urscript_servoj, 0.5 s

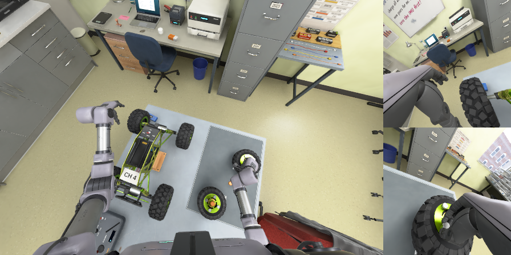R joints -25 4 89 -34 -44 71, 289 -366 861, 0 1 -100, 68 -74 -1, 10, tips 16 33 124, 21 57 125, 5 58 125, -12 43 55, -28 40 51. L joints 21 22 82 23 -67 -3, 593 424 1073, 0 0 -100, -100 0 0, 96, tips 15 12 123, 26 -105 124, 5 -106 125, -16 -106 122, -40 -102 103. Torso joints 686. Base. Camera 216 -2 1773, 36 -1 -93, -4 -100 0
servoj([-0.4287, 0.0779, 1.5483, -0.5909, -0.7697, 1.2360]) # right
rq_move(228) # right
set_thumb([0.016, 0.033, 0.124]) # right
set_index([0.021, 0.057, 0.125]) # right
set_middle([0.005, 0.058, 0.125]) # right
set_ring([-0.012, 0.043, 0.055]) # right
set_little([-0.028, 0.040, 0.051]) # right
servoj([0.3745, 0.3777, 1.4349, 0.3952, -1.1730, -0.0540]) # left
rq_move(0) # left
set_thumb([0.015, 0.012, 0.123]) # left
set_index([0.026, -0.105, 0.124]) # left
set_middle([0.005, -0.106, 0.125]) # left
set_ring([-0.016, -0.106, 0.122]) # left
set_little([-0.040, -0.102, 0.103]) # left
set_torso([0.686])
set_base([0.000, 0.000, 0.0000])

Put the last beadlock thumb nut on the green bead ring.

servoj([-0.1349, -0.0195, 1.3299, -0.6070, -1.4958, 2.1120]) # right
rq_move(255) # right
set_thumb([0.017, 0.047, 0.120]) # right
set_index([0.020, 0.046, 0.121]) # right
set_middle([0.005, 0.052, 0.122]) # right
set_little([-0.028, 0.041, 0.051]) # right
servoj([0.3737, 0.3792, 1.4362, 0.3966, -1.1744, -0.0538]) # left
set_base([0.000, 0.000, 0.0002])
